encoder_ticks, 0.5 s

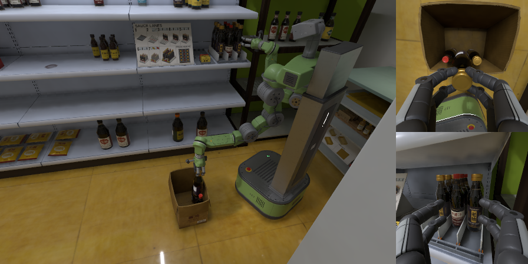R joints -17 3 74 93 125 97 -116, 587 -151 1089, 99 -13 0, -13 -99 0, 64, tips 18 -40 146, 18 40 146, -18 40 146, -18 -40 146. L joints 65 -19 60 49 35 -109 127, 247 553 413, 0 1 -100, 92 -39 0, 12, tips 20 13 144, 18 -15 145, -18 -16 145, -18 16 145. Torso joints 378. Base. Camera -497 1189 1489, 61 -51 -60, -62 -78 3
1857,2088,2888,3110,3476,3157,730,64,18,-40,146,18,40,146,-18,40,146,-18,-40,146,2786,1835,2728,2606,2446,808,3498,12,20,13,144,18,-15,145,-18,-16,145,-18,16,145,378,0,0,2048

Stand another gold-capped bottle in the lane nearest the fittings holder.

1754,1900,2754,3311,3501,3022,844,64,18,-39,146,18,40,146,-18,40,146,-18,-40,146,2773,1756,2982,2595,2600,547,3646,0,18,-14,127,18,26,117,-18,26,116,-18,-27,116,378,0,0,2048
